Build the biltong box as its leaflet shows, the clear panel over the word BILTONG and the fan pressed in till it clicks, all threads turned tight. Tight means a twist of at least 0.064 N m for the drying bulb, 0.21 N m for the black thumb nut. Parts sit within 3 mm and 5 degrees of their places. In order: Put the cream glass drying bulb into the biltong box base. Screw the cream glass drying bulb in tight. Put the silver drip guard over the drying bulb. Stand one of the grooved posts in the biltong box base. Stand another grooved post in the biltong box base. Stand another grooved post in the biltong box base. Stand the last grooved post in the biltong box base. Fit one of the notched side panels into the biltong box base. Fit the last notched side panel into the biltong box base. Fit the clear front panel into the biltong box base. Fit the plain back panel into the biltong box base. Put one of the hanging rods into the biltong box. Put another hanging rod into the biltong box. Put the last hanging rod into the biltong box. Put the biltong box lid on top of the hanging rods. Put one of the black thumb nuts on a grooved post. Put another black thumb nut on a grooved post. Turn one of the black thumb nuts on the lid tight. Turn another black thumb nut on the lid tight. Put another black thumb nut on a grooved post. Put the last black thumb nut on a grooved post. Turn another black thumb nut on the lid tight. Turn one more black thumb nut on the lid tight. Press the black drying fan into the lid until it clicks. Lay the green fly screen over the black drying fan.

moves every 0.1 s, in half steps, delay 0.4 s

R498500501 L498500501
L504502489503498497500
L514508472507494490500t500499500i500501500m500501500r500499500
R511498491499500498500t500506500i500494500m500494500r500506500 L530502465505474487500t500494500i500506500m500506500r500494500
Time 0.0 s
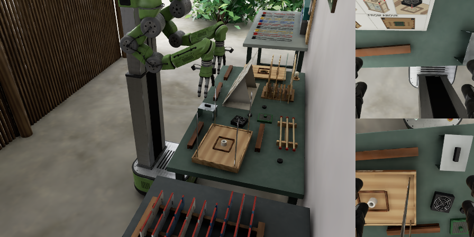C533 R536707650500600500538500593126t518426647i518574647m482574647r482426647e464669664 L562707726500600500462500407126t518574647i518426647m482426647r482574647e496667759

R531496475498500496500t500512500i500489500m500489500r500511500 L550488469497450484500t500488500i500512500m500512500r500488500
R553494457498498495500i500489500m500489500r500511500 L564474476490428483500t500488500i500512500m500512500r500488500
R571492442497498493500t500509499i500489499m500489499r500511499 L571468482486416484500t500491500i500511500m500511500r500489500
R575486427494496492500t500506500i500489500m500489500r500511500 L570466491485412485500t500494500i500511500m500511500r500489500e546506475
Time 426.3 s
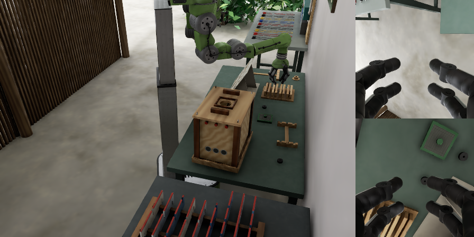C533 R648716686499600499402499481029t519477646i518523647m482523647r482477647e575653662 L576673865523582552466557425036t518526646i518474646m482474646r482526647e539673780

R485550516502406500500
R485550516502404500500
R485550518502404500500e497522508
R485548516502404498500e495530507 Le498498500
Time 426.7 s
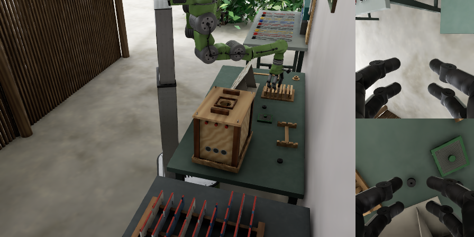C533 R645727690500600499436499423029t519477646i518523647m482523647r482477647e574656663 L576673865523582552466557425036t518526646i518474646m482474646r482526647e538673780

R487548516502406498500
R485548516500404498500
R483550517500404500500
R485548516502406500500
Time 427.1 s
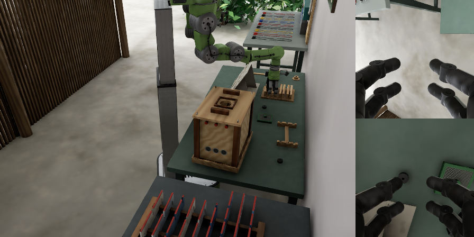C533 R643736693499600499491499400029t519477646i518523647m482523647r482477647e573659665 L576673865523582552466557425036t518526646i518474646m482474646r482526647e539674781

R487544516502414498500e503520509 Le502498500
R488536510502430498500e497526506 Le500496500
R490524508500448498500e499520504
R495512503500472500500
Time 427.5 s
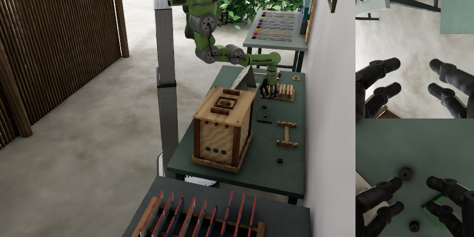C533 R640748698500600499563500422029t519477646i518523647m482523647r482477647e573662667 L576673865523582552466557425036t518526646i518474646m482474646r482526647e538673780

R496504499500490500500
hold
hold
R498516500
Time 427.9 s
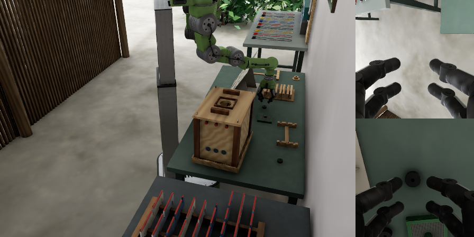C533 R638756701500600500593500463029t519477646i518523647m482523647r482477647e573666668 L577673865523582552466557425036t518526646i518474646m482474646r482526647e538673780

R498532500
R496542501
R498542502
R496540499
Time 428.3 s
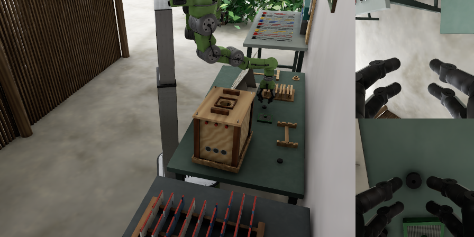C533 R638757701500600500594500467029t519477646i518523647m482523647r482477647e573666668 L576673865523582552466557425036t518526646i518474646m482474646r482526647e538673780

R498530498
R498518498
hold
hold
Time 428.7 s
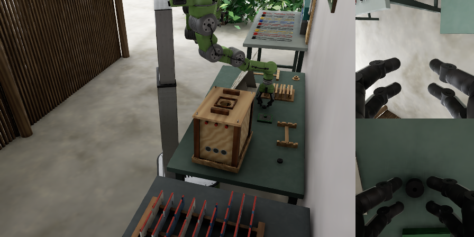C533 R638765701500600499594500467029t519477646i518523647m482523647r482477647e576667670 L576673865523582552466557425036t518526646i518474646m482474646r482526647e538673780

hold
R498498498
hold
hold
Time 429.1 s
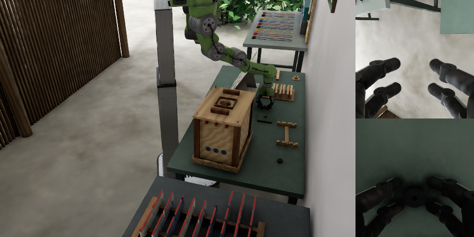C533 R638769701500600500594500467029t519477646i518523647m482523647r482477647e578668671 L576673865523582552466557425036t518526646i518474646m482474646r482526647e538673780

hold
Rt500505500i500495500m500495500r500505500
hold
Ri500495500m500495500r500505500
Rt500505500i500495500m500495500r500505500
Ri500495500m500495500r500505500
Rt500504500i500495500m500495500r500505500
Rt500505500i500495500m500495500r500505500
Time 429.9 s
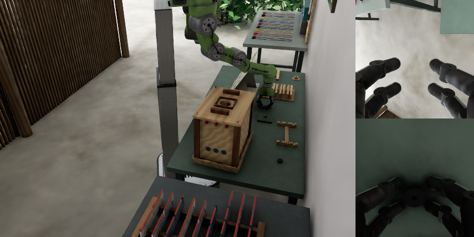C533 R638769701500600500594500467023t519481646i518520647m482520647r482480647e578668671 L576673865523582552466557425036t518526646i518474646m482474646r482526647e538673780

Ri500495500m500495500r500505500
Rt500505500i500495500m500495500r500505500
Rt500505500i500495500m500495500r500506500
Rt500505500i500495500m500494500r500506500
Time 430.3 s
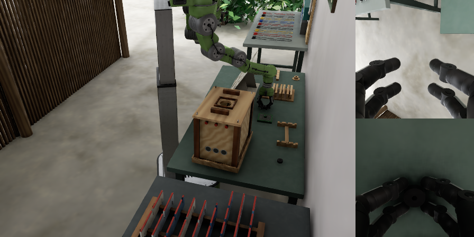C533 R638769701500600500594500467013t519486646i518515647m482514647r482485647e578668671 L576673865523582552466557425036t518526646i518474646m482474646r482526647e538673780

Rt500505500i500499500r500501500
Rt500503498i500494497m500494497r500506497
R498500498
R498492498
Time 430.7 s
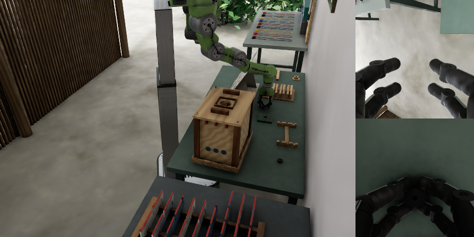C533 R638769701500600500594500467004t519490647i518510647m482510647r482490647e578668671 L576673865523582552466557425036t518526646i518474646m482474646r482526647e538673780

R500476498
R498462498
R496452499
R496452499
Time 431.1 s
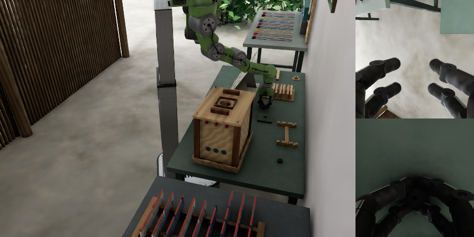C533 R638769701500600500594500467000t519493646i518508647m482507647r482492647e578668671 L576673865523582552466557425036t518526646i518474646m482474646r482526647e538673780

R500458500
R500472498
hold
L498498498
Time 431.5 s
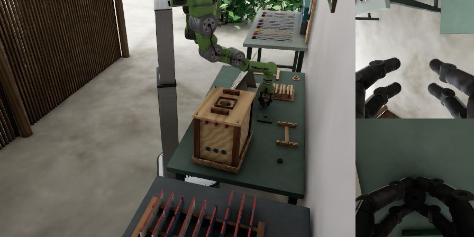C533 R638763701500600500594500467000t519493646i518508646m482507646r482493646e575668669 L576673865523582552466557425036t518526646i518474646m482474646r482526647e538673780

hold
hold
R504486478502514500500
R510474453502530498500
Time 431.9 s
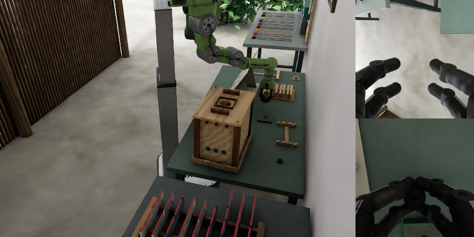C533 R638757701500600500594500467000t519493646i518508646m482507646r482493646e573666668 L576673865523582552466557425036t518526646i518474646m482474646r482526647e538673780

R520462428505548497500
R523456413505560497500
R525450403505566497500
R521450400505566497500
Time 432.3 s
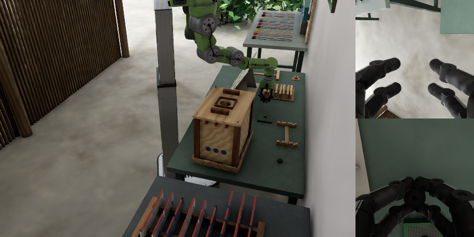C533 R638756700500600500593500464000t519493646i518508646m482507646r482493646e573666668 L576673865523582552466557425036t518526646i518474646m482474646r482526647e538673780

R517448399503566496500
R511448398502564498500
R508448396502564498500
R504450397502564498500
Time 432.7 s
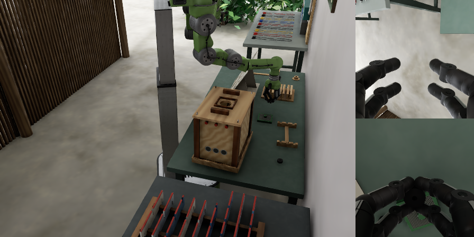C533 R642749686503600503576500435000t519493646i518508646m482507646r482493646e569667659 L576673865523582552466557425036t518526646i518474646m482474646r482526647e538673780

R498452396501562496500
R494452395501560496500
R487452396501560496500
R485450396501560496500
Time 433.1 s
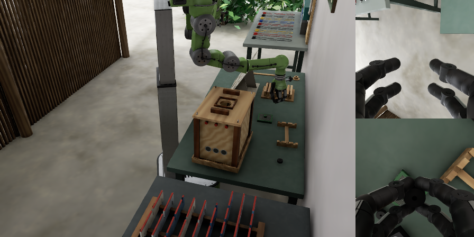C533 R646738666506600504539501408000t519493646i518508646m482507646r482493646e565666651 L576673865523582552466557425036t518526646i518474646m482474646r482526647e538673780

R483452398501560496500
R483452398501560494500
R477452399501558494500
R473452398499558494500
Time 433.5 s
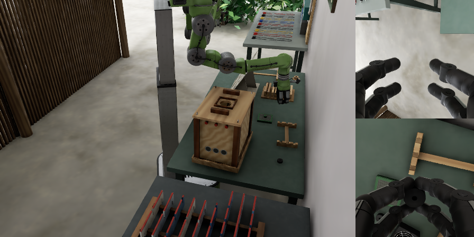C533 R645727642511599502491503400000t519493646i518508646m482507646r482493646e561665644 L576673865523582552466557425036t518526646i518474646m482474646r482526647e538673780

R469454399499558492500e483486481
R468454401499558492500
R466454403499556492500
R462454402500556490500
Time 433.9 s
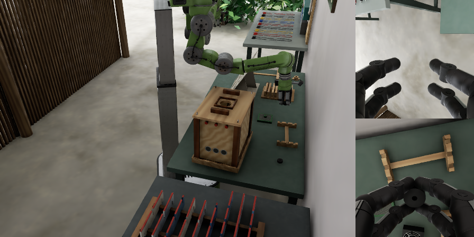C533 R642717621516599498451506413000t519493646i518508646m482507646r482493646e557664639 L576673865523582552466557425036t518526646i518474646m482474646r482526647e538673780

R458456403500556488500
R458454403500558488500
R455454405500558486500
R455454407498558486500
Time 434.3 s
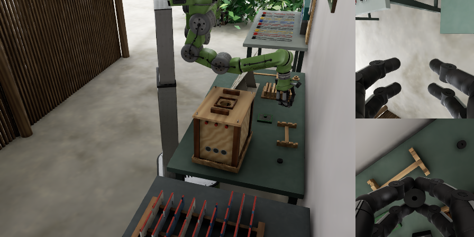C533 R636708603519598492423510437000t519493646i518508646m482507646r482493646e554662636 L576673865523582552466557425036t518526646i518474646m482474646r482526647e538673780

R451454408499558484500
R449454410499558482500
R449454410499560480500
R449454410500560478500
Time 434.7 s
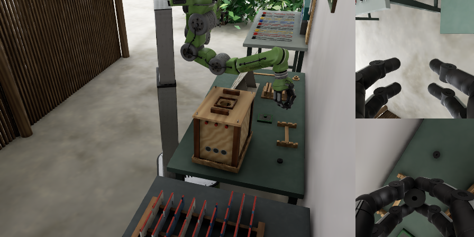C533 R627698581523596483405519477000t519493646i518508646m482507646r482493646e551661632 L576673865523582552466557425036t518526646i518474646m482474646r482526647e538673780

R448454412498562473500
R446454414499562471500
R446454416499562469500
R448456422499560469500
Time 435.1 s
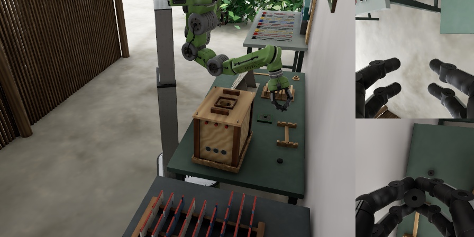C533 R617688562527592473407532517000t519493646i518508646m482507646r482493646e549661627 L576673865523582552466557425036t518526646i518474646m482474646r482526647e538673780

R456464436498550473500
R469474454499536482500
R484486477500520490500
R493494493
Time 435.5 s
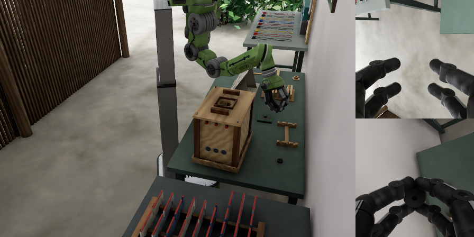C533 R606679544530587460431549554000t519493646i518508646m482507646r482493646e547662622 L576673865523582552466557425036t518526646i518474646m482474646r482526647e538673780

hold
hold
hold
hold
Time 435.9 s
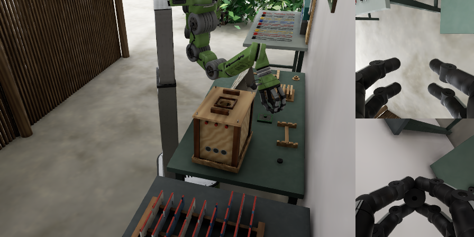C533 R600673534530582452456557570000t519493646i518508646m482507646r482493646e546663619 L576673865523582552466557425036t518526646i518474646m482474646r482526647e538673780

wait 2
B498498496
B491494485
R496500499 B480488469
B469483452
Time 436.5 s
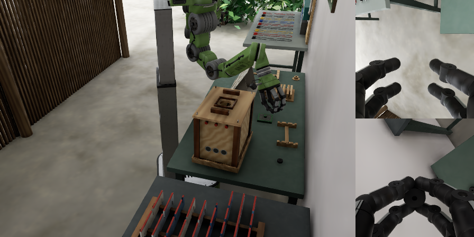C533 R600673534530582451456557569000t519493646i518508646m482507646r482493646e546663619 L576673865523582552466557425036t518526646i518474646m482474646r482526647e538673780

B461478439
B456476431
B454474428
B455475429
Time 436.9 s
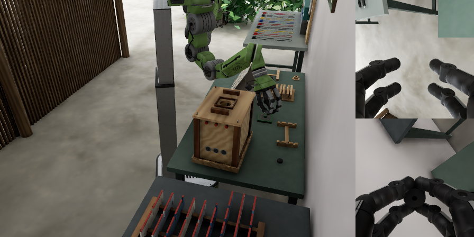C533 R591673529527582450459557571000t519493646i518508646m482507646r482493646e539663615 L581674860524583551463556426036t518526646i518474646m482474646r482526647e538673776

B459477435
B465481445
B474485458
B485491475
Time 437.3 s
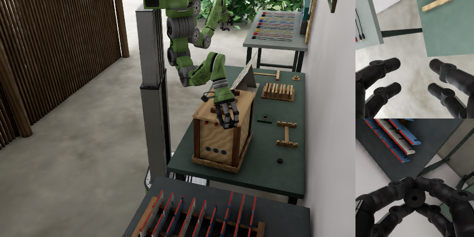C533 R539673504518582446473557578000t519493646i518508646m482507646r482493646e507663600 L592672831534582546450557435036t518526646i518474646m482474646r482526647e536673758

hold
hold
hold
hold
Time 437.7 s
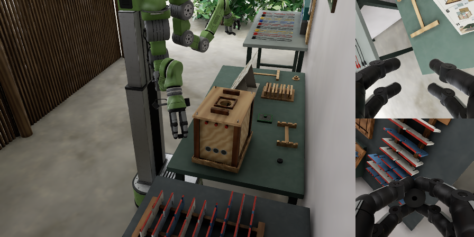C533 R494673492510582444486557581000t519493646i518508646m482507646r482493646e478663592 L599672807541582540440557444036t518526646i518474646m482474646r482526647e532672743

hold
hold
hold
hold
